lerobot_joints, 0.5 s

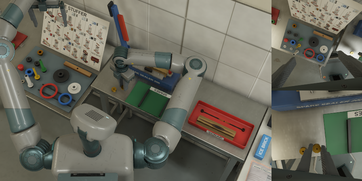R joints 95 30 -88 113 -84 93 -52, 531 -97 876, 0 0 -100, -70 -71 0, 24. L joints 135 19 -125 55 -47 102 -153, 681 231 1192, 0 0 -100, 0 -100 0, 128. Torso joints 569. Base. Camera -488 -181 2447, 53 1 -85, 0 -100 -2
{"right_j1.pos": 94.9, "right_j2.pos": 30.2, "right_j3.pos": -87.8, "right_j4.pos": 113.4, "right_j5.pos": -84.5, "right_j6.pos": 92.6, "right_j7.pos": -51.9, "right_grip.pos": 19, "left_j1.pos": 135.0, "left_j2.pos": 19.5, "left_j3.pos": -125.0, "left_j4.pos": 55.3, "left_j5.pos": -47.0, "left_j6.pos": 101.8, "left_j7.pos": -152.9, "left_grip.pos": 100, "t1.pos": 568.9, "forward.pos": 0.0, "left.pos": 0.0, "turn_left.pos": 0.0}

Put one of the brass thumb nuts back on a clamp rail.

{"right_j1.pos": 97.2, "right_j2.pos": 32.2, "right_j3.pos": -84.2, "right_j4.pos": 97.0, "right_j5.pos": -83.0, "right_j6.pos": 98.8, "right_j7.pos": -122.6, "right_grip.pos": 13, "left_j1.pos": 135.0, "left_j2.pos": 19.5, "left_j3.pos": -125.0, "left_j4.pos": 55.3, "left_j5.pos": -47.0, "left_j6.pos": 101.7, "left_j7.pos": -152.9, "left_grip.pos": 100, "t1.pos": 569.2, "forward.pos": -0.1, "left.pos": 0.0, "turn_left.pos": 0.0}
